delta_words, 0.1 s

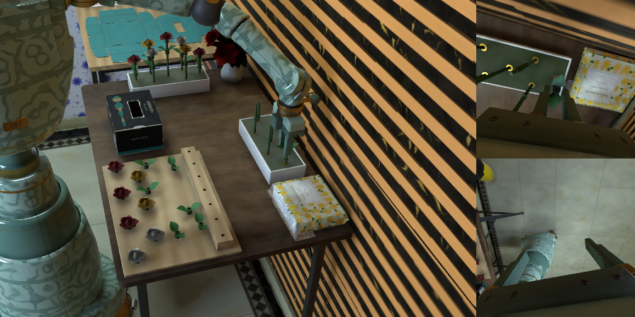R -632 757 746, 0 100 0, -83 0 -55, 110. L 165 930 1221, -1 100 0, 33 0 -94, 22. Base. Camera 1040, 2 62 78, 100 -4 0

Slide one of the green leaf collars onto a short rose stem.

R right 0 L down 18 tipaway 0 close 22 B500500500
